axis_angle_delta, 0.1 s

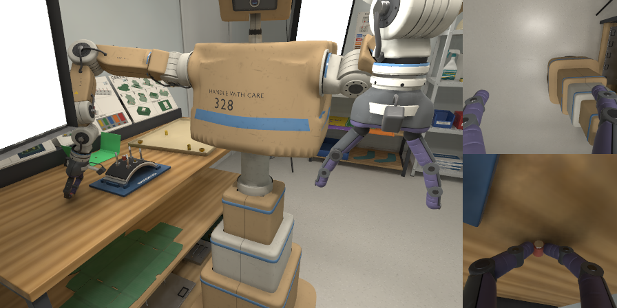R 310 -567 15, 20 -36 -91, 87 49 0, 10, tips 0 -15 144, 0 11 144. L 388 332 286, 0 0 -100, 0 -100 0, 126, tips 0 75 146, 0 -74 147. Base. Camera 787 296 485, -83 -41 -38, -44 90 -2

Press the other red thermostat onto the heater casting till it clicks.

right position: -0.1 0.1 0.4; rotation: 0.99 -0.02 -0.11 0.2; gripper: 0.0; thumb: 0.0 1.0 -0.4; index: 0.0 -1.3 -0.6
left position: 0.0 0.0 0.0
base: 0.0 0.0 0.0
